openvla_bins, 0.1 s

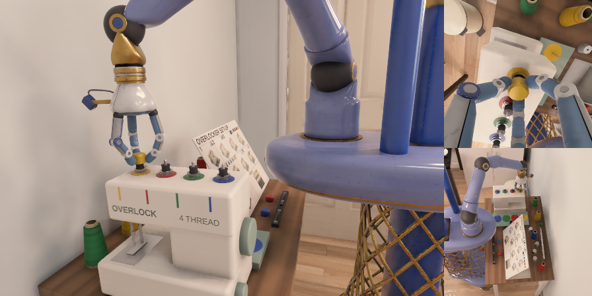R -173 17 568, 4 97 22, 54 -21 81, 23, tips 0 -19 146, 18 10 147, -16 10 146. Base. Camera 414, -4 -97 -23

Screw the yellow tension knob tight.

128 129 129 128 130 128 14 128 128 128 128 128 128 127 127 128 128 128 128
